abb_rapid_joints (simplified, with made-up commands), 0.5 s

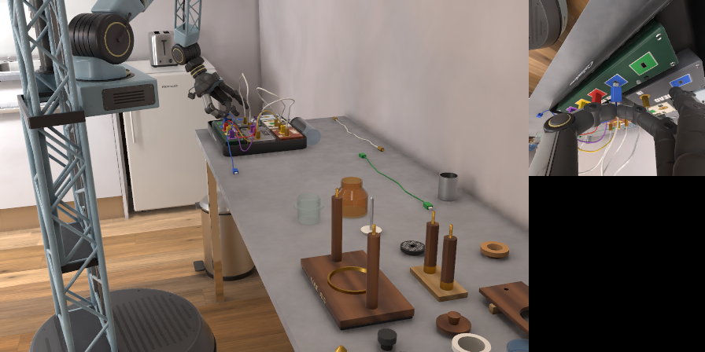R joints -31 50 22 114 -71 55 77, 543 317 91, 35 -44 -83, 84 53 7, 0, tips 0 -12 159, 30 95 176, 0 7 162, -30 95 176. Torso joints 576. Base. Camera -250 -1659 599, 41 85 -33, 90 -44 -3
MoveAbsJ [-30.6,49.9,22.0,113.9,-71.2,54.7,77.1], v10, fine, tool0;
g_MoveTo 0.0;
Set_thumb [0.0,-11.7,158.9];
Set_index [30.3,95.1,176.1];
Set_middle [0.0,7.1,161.6];
Set_ring [-30.3,95.3,176.1];
Set_torso [575.8];
Set_base [0.0,0.0,0.0];

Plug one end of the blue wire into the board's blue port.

MoveAbsJ [-30.3,49.8,22.3,114.1,-71.1,53.7,77.1], v10, fine, tool0;
Set_thumb [0.0,-6.6,155.8];
Set_index [30.3,96.6,175.9];
Set_middle [0.0,-1.0,156.5];
Set_ring [-30.3,97.3,175.1];
Set_base [0.1,0.0,0.0];
